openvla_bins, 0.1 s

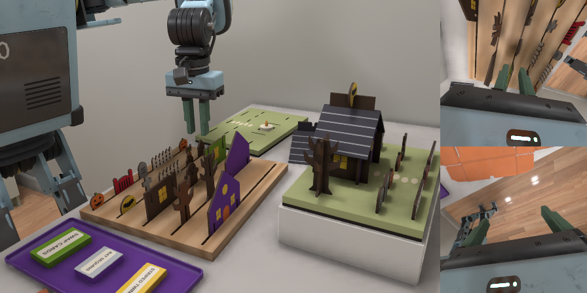R -637 54 407, 5 92 40, -67 32 -67, 110. L -47 -39 830, 5 92 40, -90 -13 41, 22. Base. Camera 1235, -5 -92 -40

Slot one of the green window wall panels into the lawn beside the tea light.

128 128 128 128 128 128 255 118 136 113 129 130 129 51 128 128 128
